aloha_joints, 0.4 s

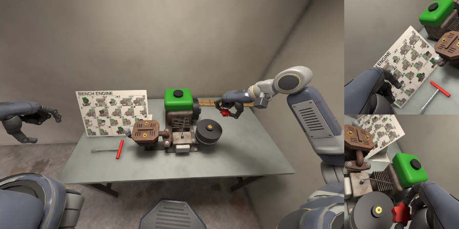R joints 56 74 -58 100 86 -87 -12, 481 -201 299, 0 0 -100, 65 76 0, 20, tips 17 24 106, 18 71 108, 6 45 63, -10 43 55, -22 42 50. L joints 101 73 -37 109 95 -108 -7, 297 434 363, 0 -1 -100, -98 18 0, 44, tips 15 -6 120, 15 -88 122, 7 -44 74, -10 -40 66, -21 -39 59. Torso joints 550. Base. Head 5 47. Camera 112 7 671, 68 6 -73, 8 -100 0
[1.769, 1.269, -0.654, 1.911, 1.661, -1.886, -0.121, 0.46, 0.015, -0.006, 0.120, 0.015, -0.088, 0.122, 0.007, -0.044, 0.074, -0.010, -0.040, 0.066, -0.021, -0.039, 0.059, 0.977, 1.296, -1.014, 1.738, 1.501, -1.522, -0.212, 0.20, 0.017, 0.024, 0.106, 0.018, 0.071, 0.108, 0.006, 0.045, 0.063, -0.010, 0.043, 0.055, -0.022, 0.042, 0.050, 0.550, 0.000, 0.000, 0.000, 0.082, 0.820]

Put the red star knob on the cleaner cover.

[1.770, 1.270, -0.653, 1.911, 1.662, -1.886, -0.121, 0.46, 0.015, -0.006, 0.120, 0.015, -0.087, 0.121, 0.007, -0.043, 0.074, -0.010, -0.040, 0.066, -0.021, -0.039, 0.059, 0.897, 1.279, -1.005, 1.614, 1.608, -1.577, -0.516, 0.05, 0.018, 0.034, 0.103, 0.019, 0.061, 0.104, 0.006, 0.045, 0.063, -0.011, 0.044, 0.055, -0.021, 0.041, 0.051, 0.550, 0.000, 0.000, 0.000, 0.081, 0.821]
